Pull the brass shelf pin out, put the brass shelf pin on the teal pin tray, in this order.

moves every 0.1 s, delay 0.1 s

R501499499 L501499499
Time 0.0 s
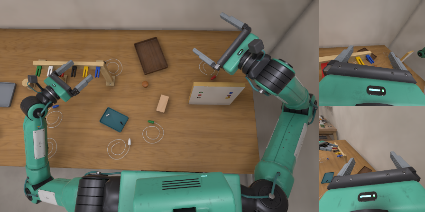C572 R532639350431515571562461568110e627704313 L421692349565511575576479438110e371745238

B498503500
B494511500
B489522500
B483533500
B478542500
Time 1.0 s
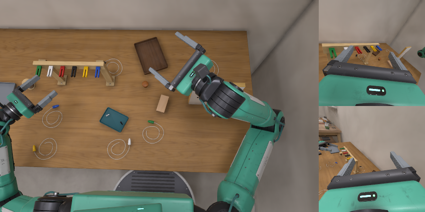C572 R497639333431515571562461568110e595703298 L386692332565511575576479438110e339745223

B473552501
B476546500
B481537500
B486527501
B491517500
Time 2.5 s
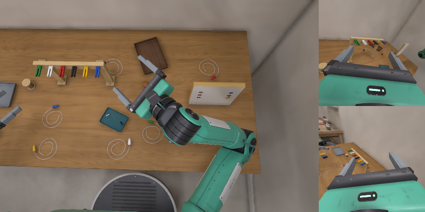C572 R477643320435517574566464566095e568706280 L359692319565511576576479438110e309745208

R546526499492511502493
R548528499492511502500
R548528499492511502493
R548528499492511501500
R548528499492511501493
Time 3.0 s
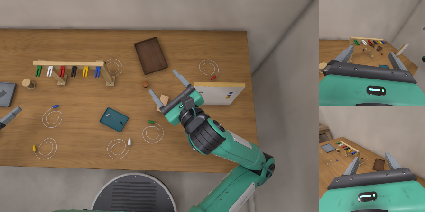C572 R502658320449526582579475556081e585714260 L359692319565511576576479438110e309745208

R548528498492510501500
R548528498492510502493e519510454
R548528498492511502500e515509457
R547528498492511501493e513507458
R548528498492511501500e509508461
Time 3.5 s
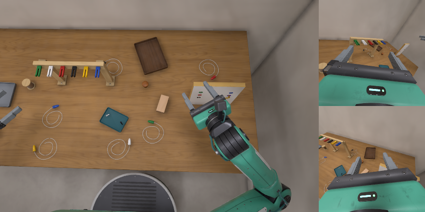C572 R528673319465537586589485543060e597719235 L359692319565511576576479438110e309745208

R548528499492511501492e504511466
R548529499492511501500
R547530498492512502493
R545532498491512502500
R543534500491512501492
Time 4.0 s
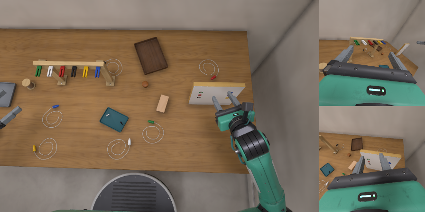C572 R553689319480549585596493526045e599726217 L359692319565511576576479438110e309745208

R540538501491512501500
R534543502491512502493
R523548504491512502500
R512549506492512501496
R504543506494510501500
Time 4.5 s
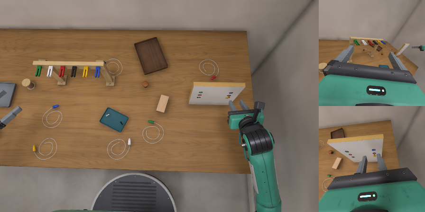C572 R570712320496562578600499506026e596734208 L359692319565511576576479438110e309745208

R502533505495507501500
R501520503
R500508501
hold
hold
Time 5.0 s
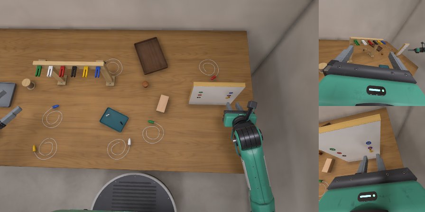C572 R571725323502567574600500497026e593738207 L359692319565511576576479438110e309745208

hold
hold
hold
R500498498
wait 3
R499502502500500500497
R499506507500500500494
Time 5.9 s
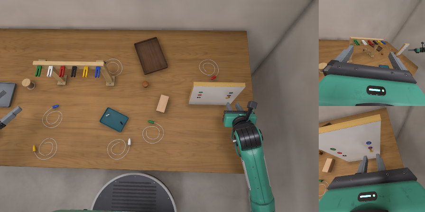C572 R571725322502567574600500498026e593738207 L359692319565511576576479438110e309745208

R498510513
R498513516500501500500
R499511515
R500507513
R500503508
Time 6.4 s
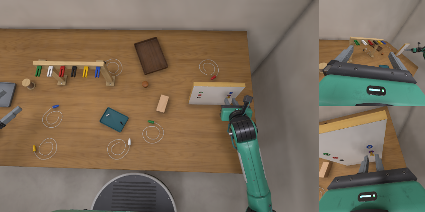C572 R570731330503567574600500497020e592739211 L359692319565511576576479438110e309745208

R500502504
R500500502
hold
hold
R500499498500500500480
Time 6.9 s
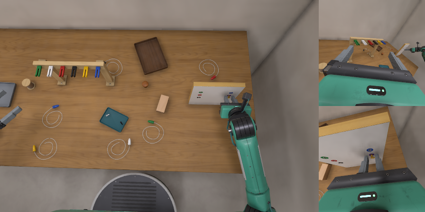C572 R570732332503567574600500497020e592739213 L359692319565511576576479438110e309745208

hold
R500499499
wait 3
R500499498
R500499497
R500499494
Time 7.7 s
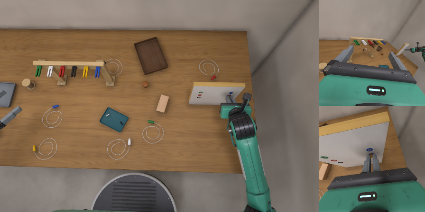C572 R570732332502567574600500497006e592739213 L359692319565511576576479438110e309745208

R498498490
R492496484499498500500
R484492481498495500500
R471485479496491500500e505493502
R460480478495488500500
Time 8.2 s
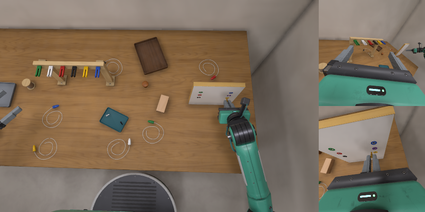C572 R566729326499568573600500501006e593739210 L359692319565511576576479438110e309745208

R457479479495488499500
R462481481495489499500
R473486485496492500500
R483491490497494501500
R492495495
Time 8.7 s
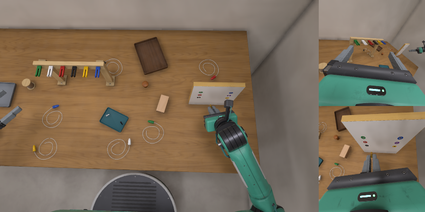C572 R547720316487574566598499519006e596732216 L359692319565511576576479438110e309745208

R498498498500499500500
hold
hold
R499499499
R497500500
R493502502
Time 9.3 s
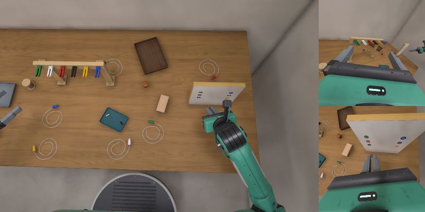C572 R546720316486574565598500521006e596732217 L359692319565511576576479438110e309745208

R489504504500499500500
R484507505500498500500
R478508507500498500500
R472510508499498500500e492504521
R467510509499497500500e491503524
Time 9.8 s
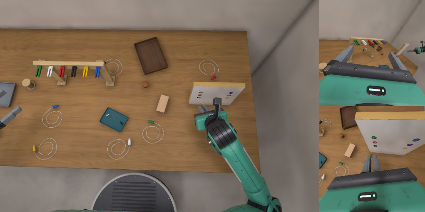C572 R537723319485575565597500524006e594734222 L359692319564511576576479438110e309745208

R462511510500496500500e489504527
R455512509500495500500e486505531
R449511508499494500500e483504535
R444510507499494500500e480502538
R440511505499493500500e478500539
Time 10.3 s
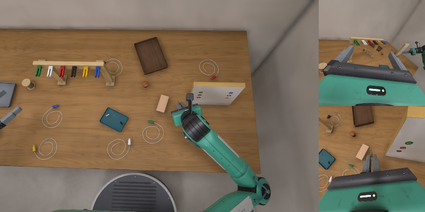C572 R514730324480576562595499531006e587736238 L359692319564511576576479438110e309745208

R436511501499492501500e477497540
R434510498499491501500e476494541
R434510494499491500500e475491541
R435511490499491500500e474487539
R439512486499491500500e475485536
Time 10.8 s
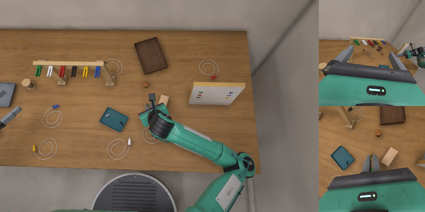C572 R479736324472577557589499545006e574733259 L359692319564511576576479438110e309745208

R445512484499491500500e477483533
R451513483499491500500e479482529
R458514482499492500500e483483524
R466514483499493500500e485481521
R474513485499494500500e488483517
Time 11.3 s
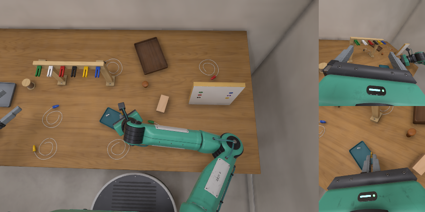C572 R452744316464578551581499558006e562724276 L359692319565511576576479438110e309745208

R481512487499495500500e491485513
R486510489499496501500e494489509
R491506492499497501500e496492506
R496504495499498500500e497496503
R499501498e499498501
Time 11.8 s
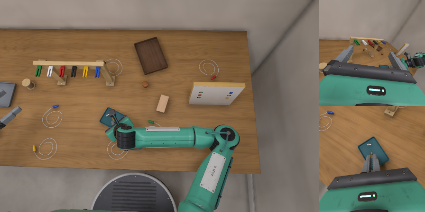C572 R443749311460579547577500564006e557717283 L359692319565511576576479438110e309745208

hold
hold
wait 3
R502499499
hold
hold
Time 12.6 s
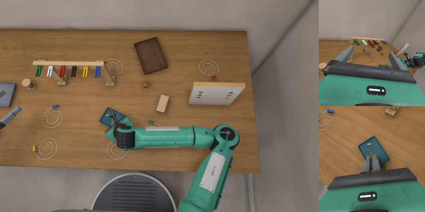C572 R443750311460579547577500564006e557717283 L359692319565511576576479438110e309745208

hold
R499504502
R498509505
R496515509
R496519511
R497518509
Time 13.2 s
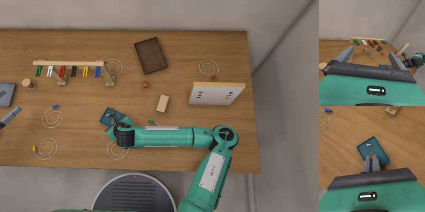C572 R442753313461579547576500564006e556719283 L359692319565511576576479438110e309745208

R499514504
R500509501
R501505500
R501502499
hold
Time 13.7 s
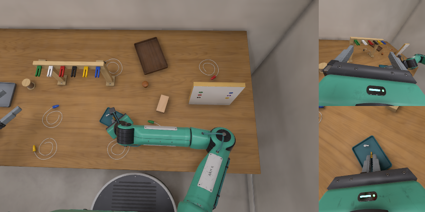C572 R441761316460579547576500564006e555722282 L359692319565511576576479438110e309745208

hold
hold
R501499499500500500510
R501499499500500500509
hold
hold
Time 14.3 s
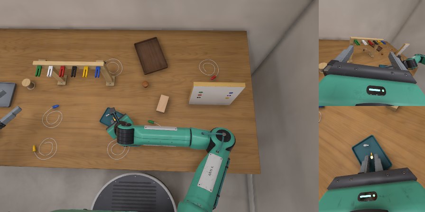C572 R441761316461579547576500564015e555723281 L359692319565511576576479438110e309745208

R501496499
R502491498
R503481496500500500513e503490504
R506470493e505483506
R508461490500500500530e507479506
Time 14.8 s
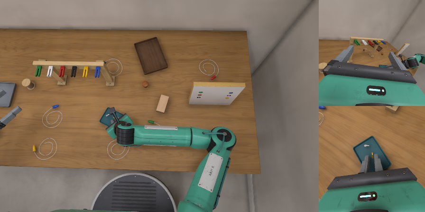C572 R441757315461579547577500564021e555721282 L359692319565511576576479438110e309745208

R511456486e509477505
R511460486500500500510e508479504
R509471490
R505483495
R502493497
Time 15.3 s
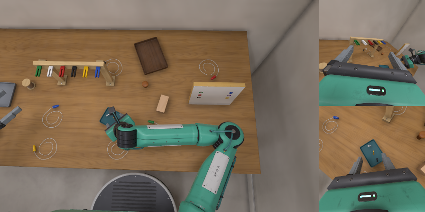C572 R446737310460579547577500564060e559710285 L359692319565511576576479438110e309745208

hold
hold
hold
hold
R501499499
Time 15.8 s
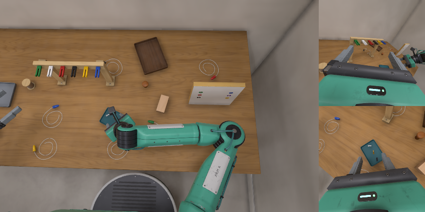C572 R446736309461579547577500564060e559709285 L359692319565511576576479438110e309745208

hold
hold
hold
hold
hold
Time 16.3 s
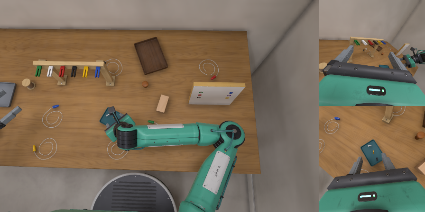C572 R446736309461579547577500564060e559709285 L359692319565511576576479438110e309745208

done
